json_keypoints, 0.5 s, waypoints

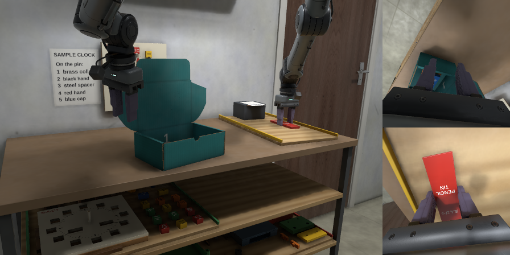R 437 -535 26, 0 0 -100, 13 99 0, 44. L 226 259 166, 23 -10 -97, 88 45 16, 40. Base. Camera -531 490 314, 85 -48 -23, -49 -87 1
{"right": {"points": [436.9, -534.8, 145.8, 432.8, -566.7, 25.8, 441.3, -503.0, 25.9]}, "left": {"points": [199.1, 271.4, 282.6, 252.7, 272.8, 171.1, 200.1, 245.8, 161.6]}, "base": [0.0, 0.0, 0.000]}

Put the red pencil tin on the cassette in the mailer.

{"right": {"points": [425.9, -501.6, 221.0, 430.2, -530.7, 101.1, 422.6, -472.9, 101.0]}, "base": [-0.1, -0.2, 0.000]}
